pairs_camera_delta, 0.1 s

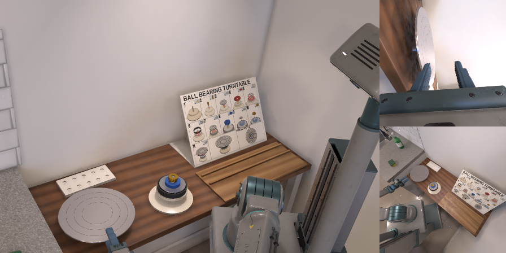R -238 333 1229, -43 -52 73, 11 -84 -54, 44. Base. Camera 1060, 10 -83 -54

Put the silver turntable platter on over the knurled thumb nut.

position x=-1 y=+7 z=+7 grip=-14 | base forward=+0 left=+0 turn_left=+0.0
